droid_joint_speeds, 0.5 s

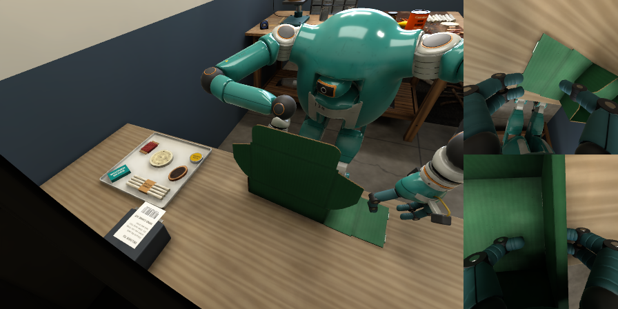R joints 95 53 -69 118 -122 92 -5, 505 -106 5, 34 -6 -94, -1 -100 6, 47, tips 0 -32 129, 12 32 130, -12 32 130. L joints 101 80 -71 101 -77 75 -20, 525 240 63, -1 -23 -97, 45 -87 20, 52, tips 0 37 137, 12 -32 131, -12 -32 131. Torso joints 352. Base. Camera 977 113 576, -59 -44 -67, -54 84 -8

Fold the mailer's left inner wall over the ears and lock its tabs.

[-0.01, 0.00, -0.01, -0.01, -0.01, -0.01, 0.00, 0.58, 0.000, 0.000, 0.000, 0.000, 0.000, 0.000, 0.000, 0.000, 0.000, -0.07, -0.05, -0.07, 0.01, -0.14, -0.07, -0.69, 0.67, 0.000, -0.009, -0.002, 0.000, 0.005, -0.001, 0.000, 0.006, -0.001, 0.004, 0.000, 0.000, 0.000]
